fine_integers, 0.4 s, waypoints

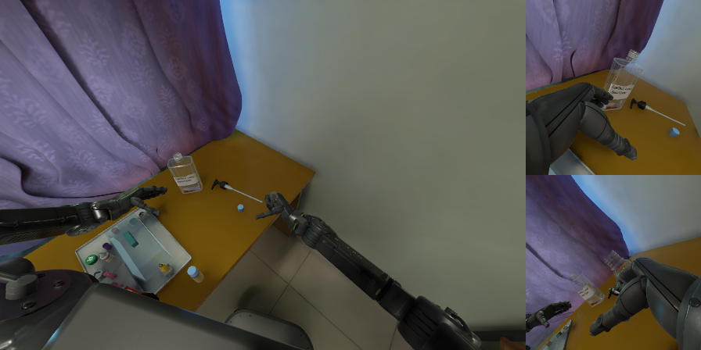R 456 118 870, -19 98 -8, 97 20 10, 29, tips 13 -12 103, 17 31 56, 5 30 55, -9 27 50, -20 33 46. L 388 450 857, 31 -81 -50, -92 -38 4, 81, tips 13 11 103, 17 -89 104, 3 -89 106, -11 -90 102, -24 -88 86. Base. Head 14 49. Camera 128 22 1399, 64 16 -75, 25 -97 0
45612,11832,86972,-10612,-14297,-11018,2926,1284,-1177,10273,1666,3064,5598,476,2954,5501,-925,2690,4985,-1982,3293,4602,38849,44963,85723,19365,-12550,10785,8060,1309,1080,10313,1734,-8913,10420,302,-8948,10571,-1064,-9021,10236,-2369,-8776,8581,0,0,0,2509,8489

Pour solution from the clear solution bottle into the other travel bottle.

45630,11808,86970,-10594,-14286,-11027,3402,1275,-1191,10303,1676,3503,5060,441,3521,5126,-1015,3096,4315,-1613,3345,4579,46133,52791,87668,18121,-10866,13466,8060,1271,1017,10317,1767,-8853,10452,302,-8965,10569,-1032,-8970,10235,-2314,-8801,8598,-2,-5,-2,2483,8484
